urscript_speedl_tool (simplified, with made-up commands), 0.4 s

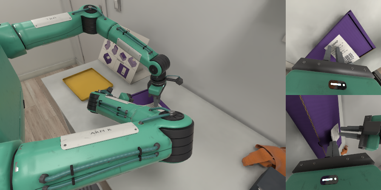R 4 558 543, 83 47 29, 41 -88 25, 0. L 81 558 592, 4 100 2, -40 3 -91, 16. Base. Camera 660, 1 65 76, 100 -2 0

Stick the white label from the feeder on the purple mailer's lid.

right: speedl(in_tool([0.001, 0.000, -0.001, 0.00, 0.00, 0.00]), a=5)
right: rq_move(255)
left: speedl(in_tool([0.006, 0.009, 0.050, 0.00, 0.00, 0.00]), a=5)
left: rq_move(219)
set_base([0.000, 0.000, 0.000])
